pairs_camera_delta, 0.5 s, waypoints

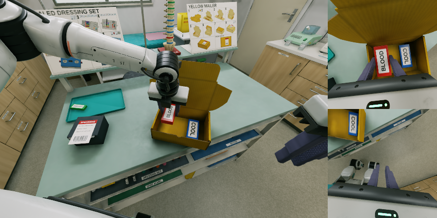R 298 116 285, 0 70 72, 98 15 -15, 22. L 26 12 531, 8 45 89, 97 17 -17, 52. Base. Camera 497, 0 -70 -72

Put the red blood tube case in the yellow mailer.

R: position x=+0 y=+0 z=+0 | L: position x=+0 y=+46 z=+48 grip=-3
